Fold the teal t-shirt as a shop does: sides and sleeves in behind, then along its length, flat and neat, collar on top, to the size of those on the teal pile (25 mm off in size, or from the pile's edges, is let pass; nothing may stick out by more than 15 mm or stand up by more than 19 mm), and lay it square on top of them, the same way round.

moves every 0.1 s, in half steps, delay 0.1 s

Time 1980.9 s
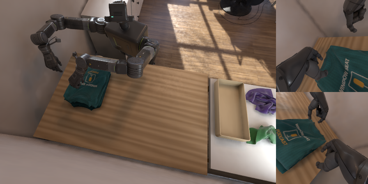C566 R357717393502600509526508404024t515520625i516574626m506544574r490541566l479539559e344694483 L397718361498600500577502563025t515481624i515425625m507457574r490460566l478461560e495669362

R520492503501508502500 L544486524504488495500
R520490503502508504500 L543488525506486494500e521480505
R519490501504506503500 L542488528506486494500e518476509
R521492500503506501500 L542490528504488495500
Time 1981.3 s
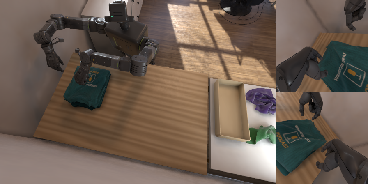C566 R361715393501599510521510403024t515520625i516574626m506544574r490541566l479539559e344693483 L406715366501600503570497571025t515481624i515425625m507457574r490460566l478461560e500665363

R521492500501506502500 L541490526504488495500
R521492500502506504500 L539492527504488495500
R519492501502506504500 L537492528503488496500
R519492501501506502500 L536492526503490496500
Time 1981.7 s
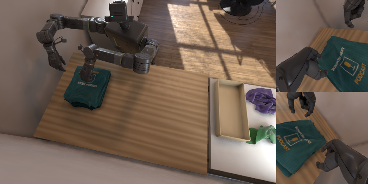C566 R365714393500599512516512402024t515520625i516574626m506544574r490541566l479539559e344692482 L414714372504600507563493577025t515481624i515425625m507457574r490460566l478461560e504661364

R517492502501506502500 L535492522504490495500
R516494501501504502500 L533494523504490495500
R516494501503504501500 L530496523503490496500
R516494501503504501500 L527496522504492498500e509486509
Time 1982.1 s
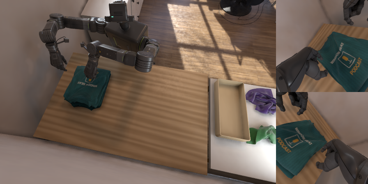C566 R368713393499599513512513402024t515520625i516574626m506544574r490541566l479539559e344691481 L421713377506599509557489581025t515481624i515425625m507457574r490460566l478461560e507659365

R514494501501504502500 L526496520504492498500
R514494501501504502500 L524498519503494496500
R512494501501504502500e501492497 L520498517501494497500
R507496501e500494500 L515498510
